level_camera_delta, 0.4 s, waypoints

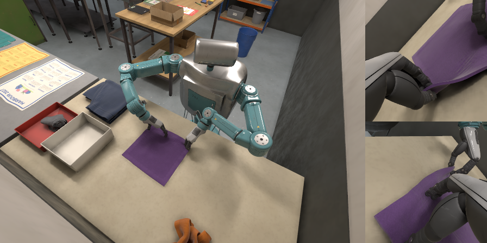R -93 868 592, 1 100 -1, 94 -2 -33, 96, tips 15 -9 124, 21 102 126, 4 106 125. L 98 856 492, -12 98 -13, 62 18 76, 0, tips 16 -41 123, 20 -56 125, 5 -55 124. Base. Camera 1684, 6 79 61, 100 -7 0

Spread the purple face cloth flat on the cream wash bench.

R500503500500500500469t501521502i500489502m500493500 L500500500t501484494i500512495m500504498 B500500500
